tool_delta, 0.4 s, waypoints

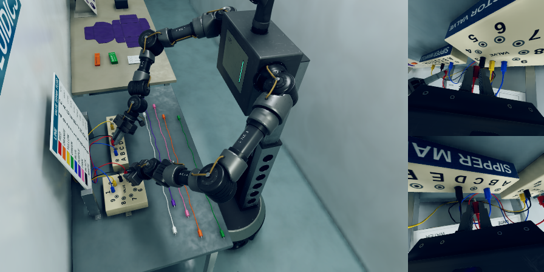R -349 1052 923, -50 67 -55, 74 0 -67, 14. L -254 1051 734, -66 67 35, -46 1 -89, 14. Base. Camera 1155, 5 73 68, 100 -8 0

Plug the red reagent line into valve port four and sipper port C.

R513502506500496500486 L513498507500497500486 B500500500
